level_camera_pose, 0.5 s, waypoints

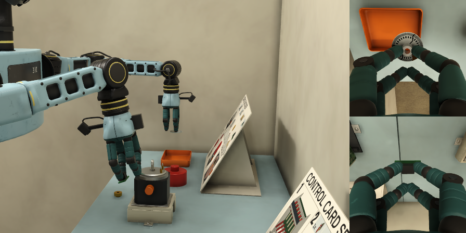R -98 311 972, 20 98 -3, 10 1 100, 12, tips 19 -13 130, 19 15 130, -19 5 130, -19 -5 130. L -9 367 1696, 1 100 -2, -9 -2 -100, 10, tips 19 13 130, 19 -14 131, -19 -6 129, -19 5 129. Base. Camera 513, 0 19 98, 100 -1 0
R475578493520598497510501600012t500500500i500500500m500500500r500500500 L498592674501600498491498400010t500500500i500500500m500500500r500500500 B500500500

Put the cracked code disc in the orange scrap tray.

R476578493520598497510501600000t500516493i496475487m500478486r500522486 L498612677500600500491500400000t500491496i500515494m500508496r500492496
